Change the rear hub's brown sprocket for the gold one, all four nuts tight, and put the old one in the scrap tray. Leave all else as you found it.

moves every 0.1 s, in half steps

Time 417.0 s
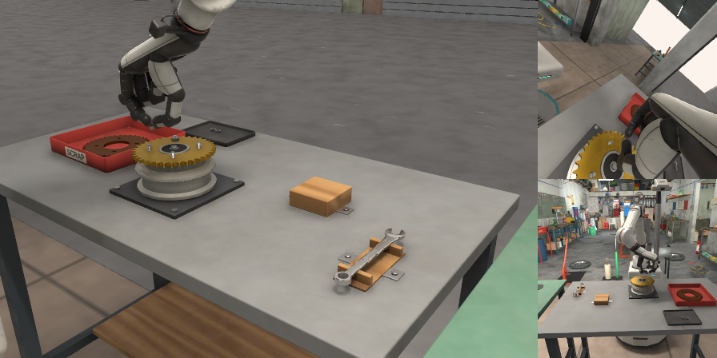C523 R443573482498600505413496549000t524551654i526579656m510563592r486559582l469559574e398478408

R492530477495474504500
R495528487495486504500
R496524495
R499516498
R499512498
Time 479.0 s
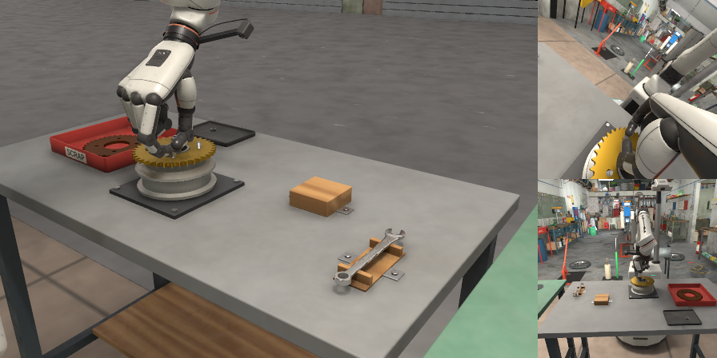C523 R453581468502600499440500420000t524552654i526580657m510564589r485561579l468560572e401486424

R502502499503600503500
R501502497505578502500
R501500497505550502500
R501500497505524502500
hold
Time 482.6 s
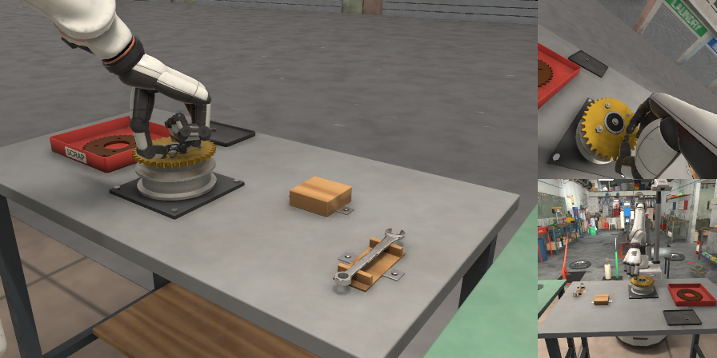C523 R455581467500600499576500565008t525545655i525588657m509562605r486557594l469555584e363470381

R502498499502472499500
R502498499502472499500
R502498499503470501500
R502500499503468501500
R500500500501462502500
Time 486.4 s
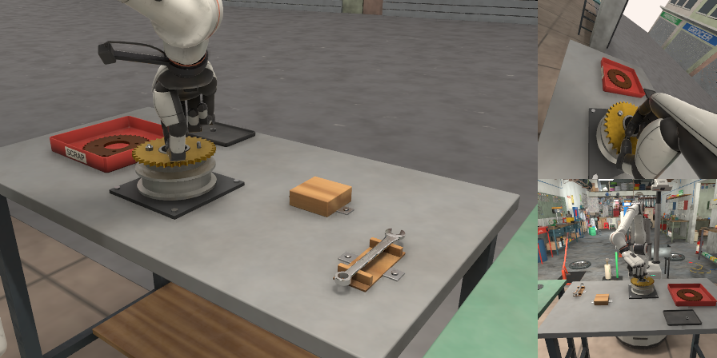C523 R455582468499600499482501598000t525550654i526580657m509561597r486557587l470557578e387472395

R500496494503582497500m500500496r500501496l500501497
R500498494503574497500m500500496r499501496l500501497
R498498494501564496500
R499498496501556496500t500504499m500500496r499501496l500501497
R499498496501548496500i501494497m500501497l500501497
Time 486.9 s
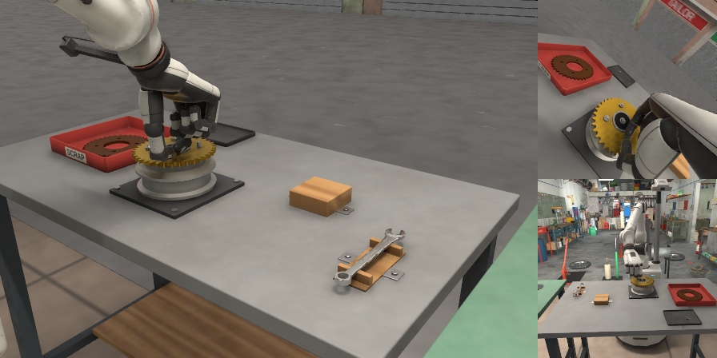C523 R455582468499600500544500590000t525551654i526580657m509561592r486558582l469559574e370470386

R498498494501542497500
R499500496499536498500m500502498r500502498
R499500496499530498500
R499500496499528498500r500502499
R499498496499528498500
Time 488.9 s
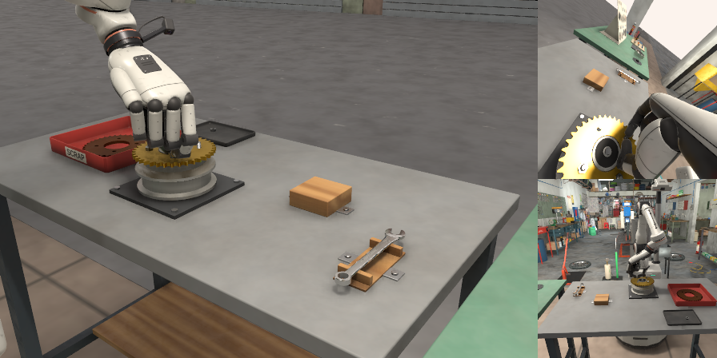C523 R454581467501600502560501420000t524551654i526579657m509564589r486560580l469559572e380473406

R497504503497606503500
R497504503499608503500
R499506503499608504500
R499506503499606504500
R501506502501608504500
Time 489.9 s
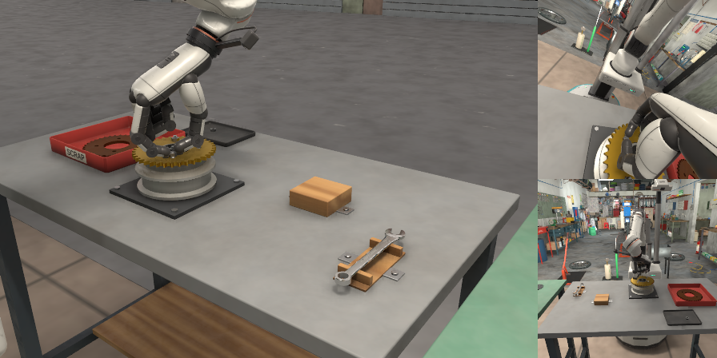C523 R454582468501600500409500459000t524551654i526579657m509564589r486561580l469559572e408487421

R501504497503510501500
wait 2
R501502497t501502499i501497498
Rt501500500i500499500
R501500497t500499500i500501500
R499500498500498500500t500498500i500502500
Rt500497500i500503500
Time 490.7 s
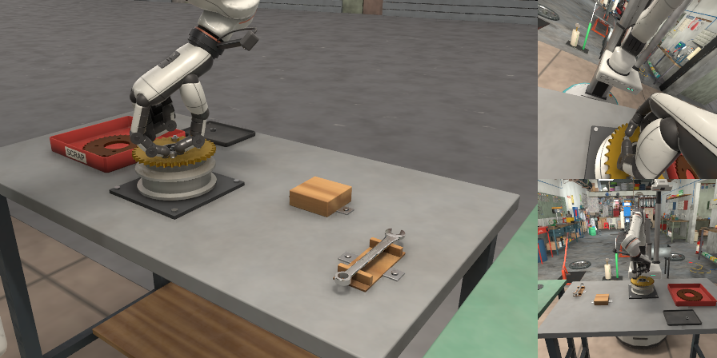C523 R454582468501600500408501460001t524550654i526581657m509564589r486561580l469559572e408487420

R499500498500494500500t500496500i500503500
R499498498502478499500t500495501i499507500m500499506r500500504l501498504
R497498499503456501500t500498501m500498510r500498505l500498505
R497498497500428500500i499504500m500499512r500497510l501498508
R497500497497406499500m499500509l501498506
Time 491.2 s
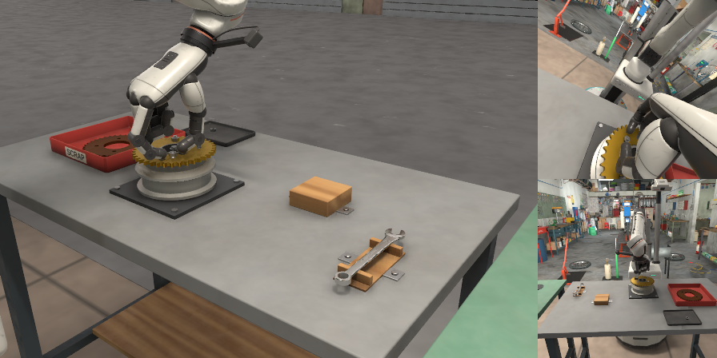C523 R454582468500600502427501432008t524545655i525588657m509562599r486558585l469557578e405487423

R496498495497394499500t501500500m500500503r500500505l500500504
R498498494497394499500m500500503r500500503l500500502
R499498496499392498500m500500503r500500503l500500503
R501498496499394498500
R501496496499394498500i500499500r500500502
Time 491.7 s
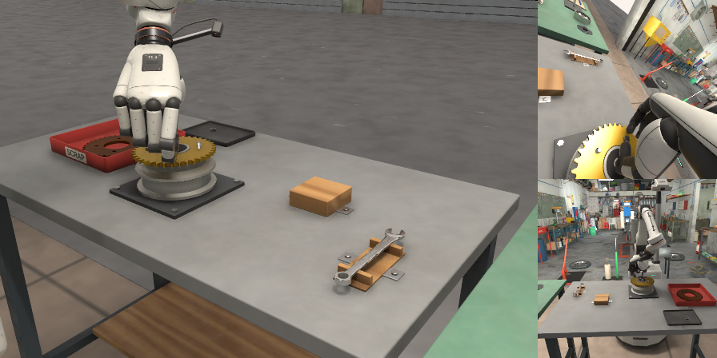C523 R453582467499600501519502402008t525545655i525588657m509562605r486558593l469556584e390479418

R501496496499394498500l501500501
R501496496499392498500
R501498497501392497500
R501498497501398497500
R501496497501404497500
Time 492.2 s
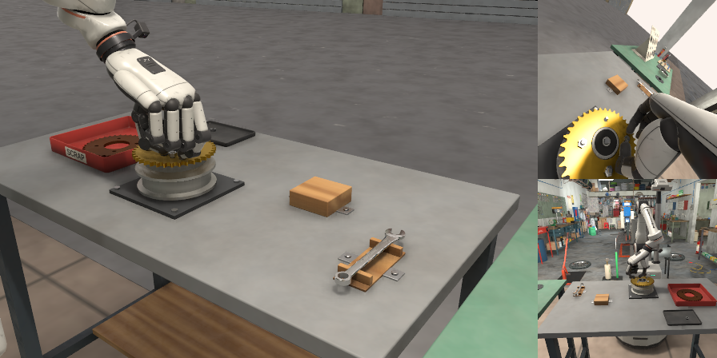C523 R454582467499600500593501464008t525545655i525588657m509562605r486558594l470556585e375471395

R501496497504412499500
R501498497504422499500
R502498499504432499500
R500498500504444499500
R502498499504452499500
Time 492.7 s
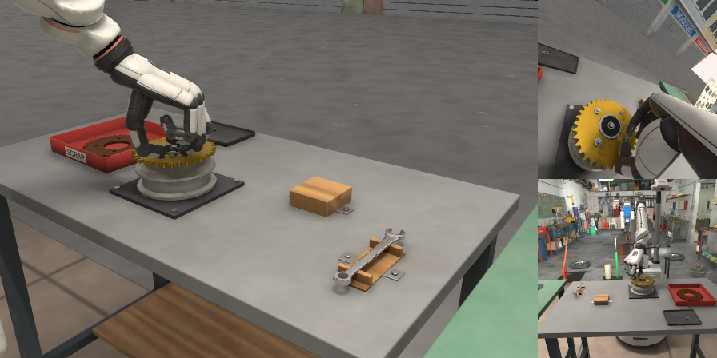C523 R455582467500600499594501534008t525545655i525588657m509562605r486558594l470556585e365470382

R501496497504458499500
R502496499502464499500
R502498499503470501500
R502498499503472501500
R502498499502472499500
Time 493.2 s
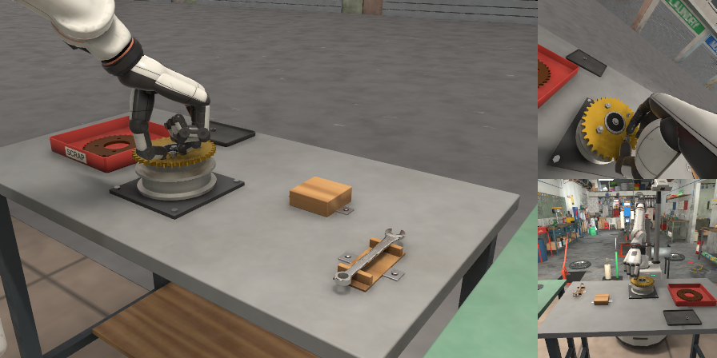C523 R455581467500600499577500563008t525545655i525588657m509562605r486558594l470556585e364470381

R502498499502472499500
R502500499503472501500
R502500499503472501500
R500498500501468502500
R500498500501462502500
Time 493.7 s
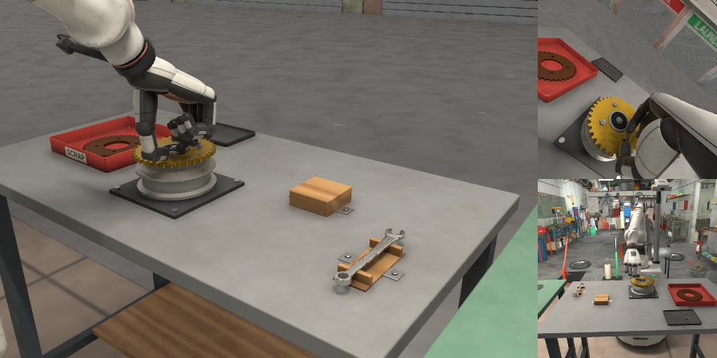C523 R455581467501600500559500580008t525545655i525588657m509562605r486558594l470556585e366470383

R501500502503456501500
R503500501503452501500
R500498500501444502500
R500498500501438502500
R501500502501426502500
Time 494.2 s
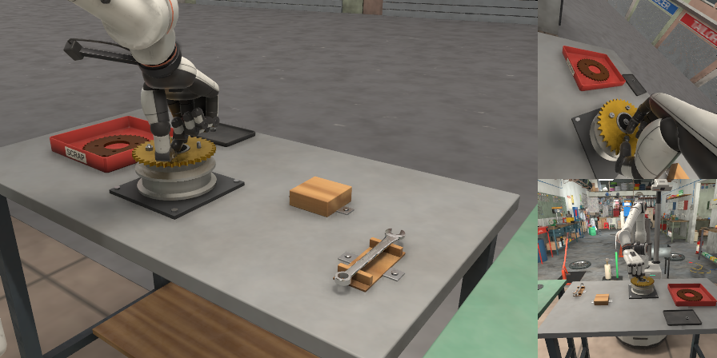C523 R455581468502600500510500600008t525545655i525588657m509562605r486558594l470556585e376470389

R501502502499414503500
R498502501499404503500
R497502499499400503500
R497502499498414505500
R500502500496436506500
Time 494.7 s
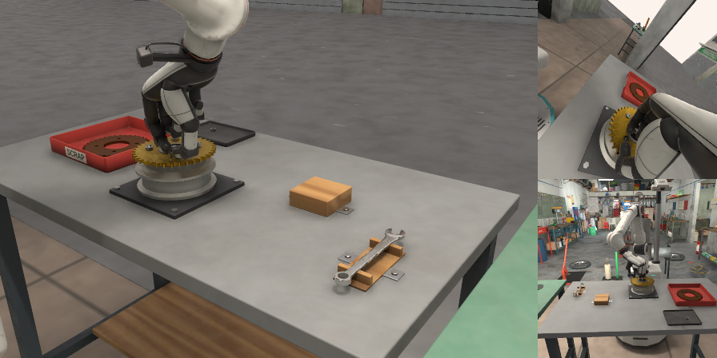C523 R455581468502600502431500573008t525545655i525588657m509562605r486558594l470556585e397476401

R499502498497462503500
hold
hold
hold
R497500499t500502500i501497500
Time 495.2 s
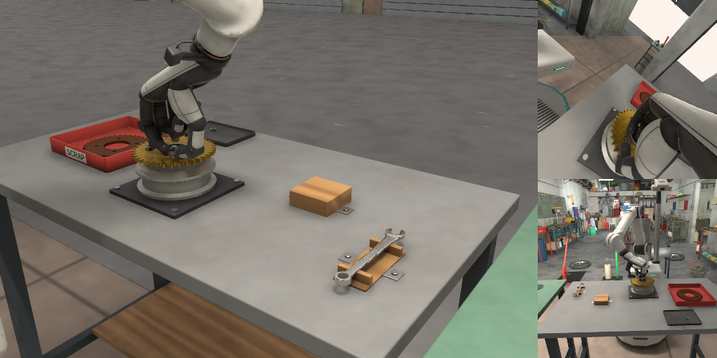C523 R455582468501600501420500560008t525545655i525588657m509562605r486558594l470556585e401478404

R497502499t500505500i501494500
hold
Rt500504500i500494500
R499500498500502500500t500498500i500495500
R499500498500506500500i500498500
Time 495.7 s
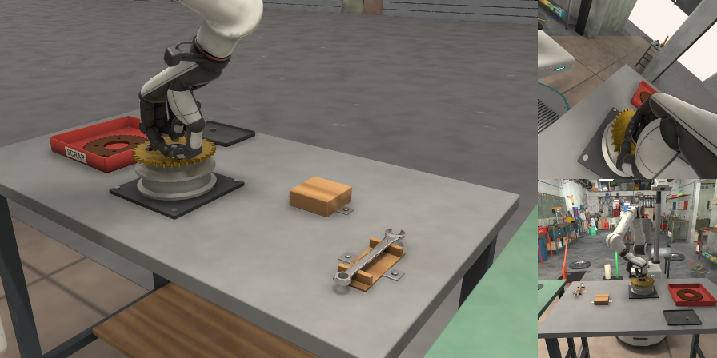C523 R455582469501600501421500561001t525549655i526581657m509562605r486558594l470556585e402478404

R501500497500520500500t500501499i500498499r500500499l500500499
R501500497500540500500t501504498i501497497m500500496r500500496l500500497
R503498497499566498500t501506497i501495497l501500496
R502498495501588497500m500500495r500500496l501501496
R500496494503594497500t500505498i501494498m500500495r500500496l501501496
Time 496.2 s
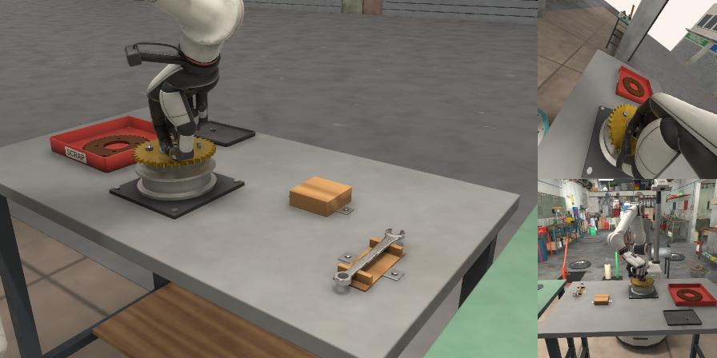C523 R455582468500600499457501590000t525550654i526580656m509562601r486557590l470556581e392474398

R500496494503592497500t500505499r500500496
R501498496501582497500m500500496r500501496l500501497
R500498494501574497500m500500496r500501496l500501497
R500498494502564495500m500500496r499501496l500501497
R498498494501556496500m500500496r499501496l500501497
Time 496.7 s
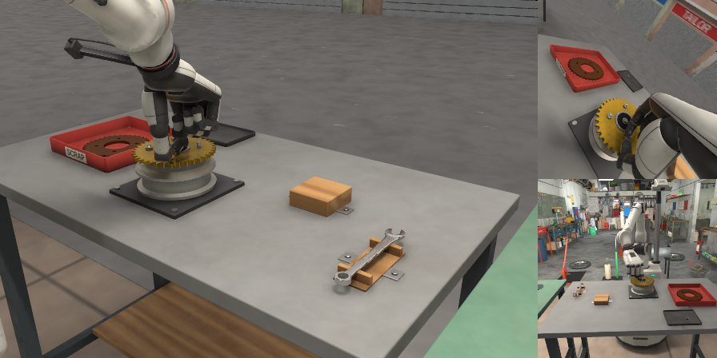C523 R456582468499600500531500595000t524551654i526580656m509562594r486558583l470558576e372470388

R499500496499548498500m500500496r499501497l500501497
R499500496499540498500
R499500496501536496500m500502498r500502498
R499500496501532496500
R497500497499528498500
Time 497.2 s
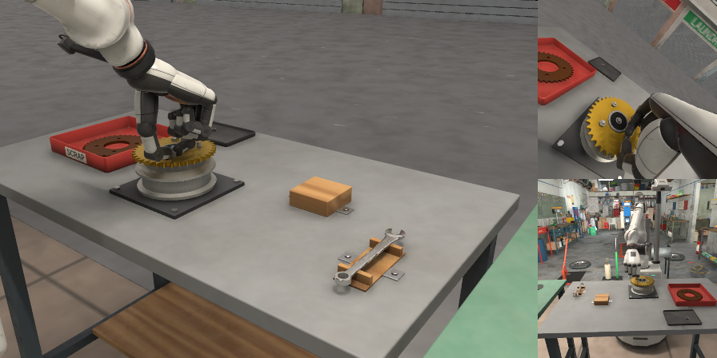C523 R455582467500600501564500576000t525551654i526580657m509563590r486560580l469559573e365470383

R499500496500526500500
R499500496499524498500
R497500497499524498500
R497500497500526500500
R499500496498528501500
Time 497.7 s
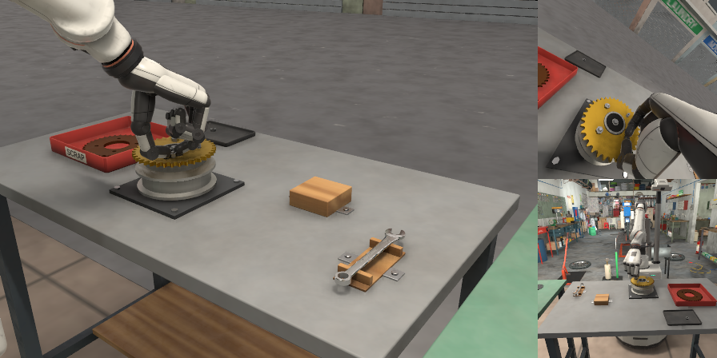C523 R455582467500600501581499558000t524551654i526580657m509564590r486560580l469559573e364470381

R499500496497530499500
R497500497499532498500
R497500497500542500500
R497502497498552501500
R497500497497566499500
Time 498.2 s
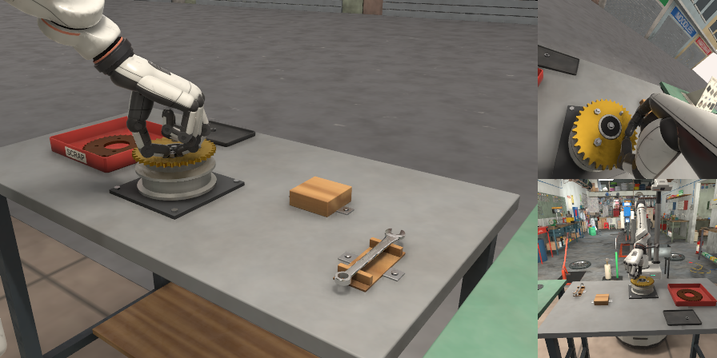C523 R455582467499600501597500525000t524551654i526580657m509564590r486560580l469559573e366470382

R497500497497580499500
R497502499497592499500
R496502499496598501500
R496502499496604501500
R496502501496606501500
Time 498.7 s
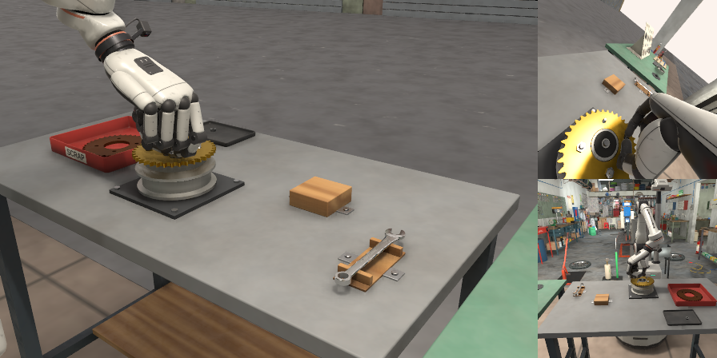C523 R454582467501600502581500442000t524551654i526579657m509564590r486560580l469559573e377472400

R496502501497606503500
R496504501499608503500
R499504503499608503500
R499504503499610504500
R499504503501608504500
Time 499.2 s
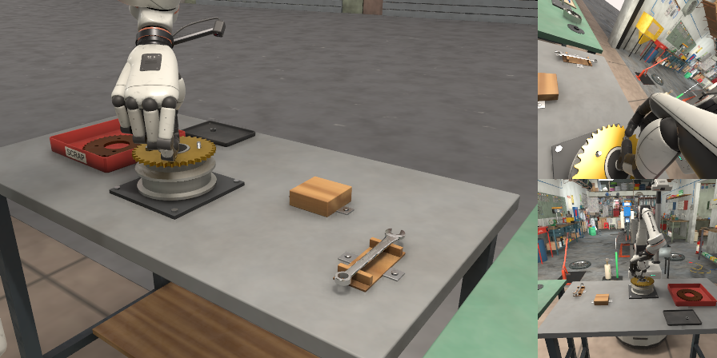C523 R453582467502600501502501400000t524551654i526579657m509564590r486560580l469559573e394481421

R501504502501606504500
R503504501501606504500
R503504501501604504500
R503502501503582503500
R502502499503558503500
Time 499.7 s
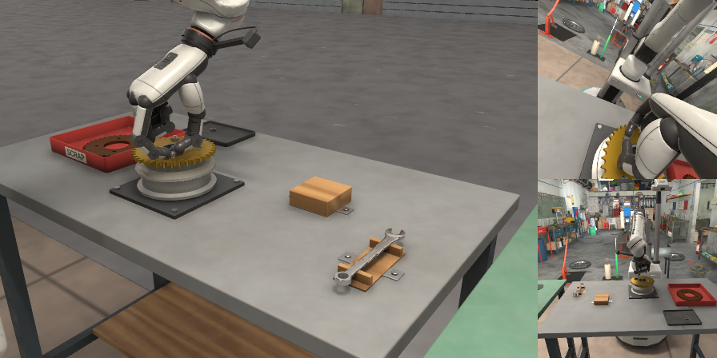C523 R454582468501600499414501449000t524551653i526580657m509564590r486560580l469559572e407488422

R501502497503530501500
hold
hold
R499500498t501502500i500496498m500500499
R499498498t500501500i500498499m500500499
